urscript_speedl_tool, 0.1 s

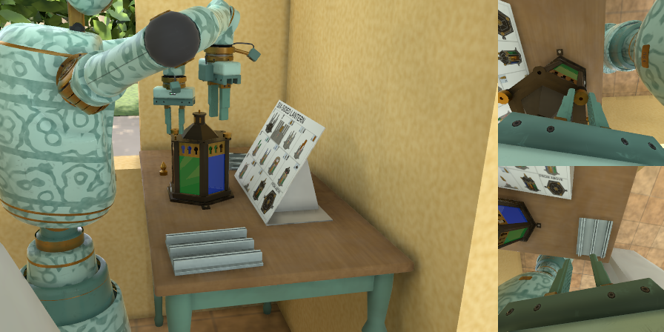R -65 234 1176, 0 100 -1, 57 0 -82, 34. L -204 339 1445, 1 100 -1, -100 1 5, 24. Base. Camera 1336, 1 29 96, 100 -2 0

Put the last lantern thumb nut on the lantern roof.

speedl(in_tool([0.000, 0.000, 0.000, 0.00, 0.00, 0.00]), a=5) # right
rq_move(176) # right
speedl(in_tool([0.000, -0.002, 0.004, 0.00, 0.00, -0.48]), a=5) # left
rq_move(255) # left
set_base([0.000, 0.000, 0.00])
